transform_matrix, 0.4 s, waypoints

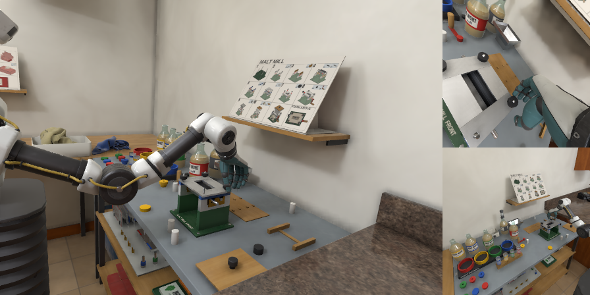R 686 -274 148, 0 0 -100, 90 44 0, 38, tips -4 20 122, 21 72 125, 4 73 125, -13 73 122, -28 75 109. Base. Camera 152 -969 471, 56 80 -22, 82 -56 8
matrix: -0.445 0.896 0.004 0.686 0.896 0.445 0.000 -0.274 -0.002 0.003 -1.000 0.148; gripper: 0.038; thumb: -0.004 0.020 0.122; index: 0.021 0.072 0.125; middle: 0.004 0.073 0.125; ring: -0.013 0.073 0.122; little: -0.028 0.075 0.109
base: 0.000 0.000 0.000

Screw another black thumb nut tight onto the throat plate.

matrix: -0.446 0.895 0.003 0.684 0.895 0.446 0.000 -0.268 -0.002 0.002 -1.000 0.149; gripper: 0.036; thumb: 0.014 0.022 0.124
base: 0.000 0.001 0.002
